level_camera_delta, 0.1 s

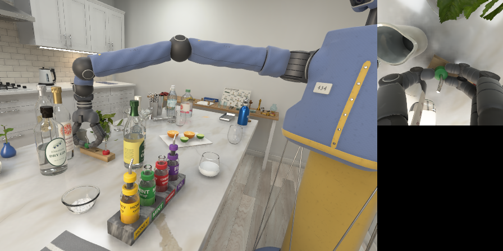R -431 391 811, 4 100 -6, 100 -4 2, 19, tips 0 -22 158, 15 19 160, -15 20 160. Base. Camera 423, 3 29 96, 100 -9 0

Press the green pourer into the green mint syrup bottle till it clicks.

R502465498500502500485t500523486i500479489m500478488 B500500500
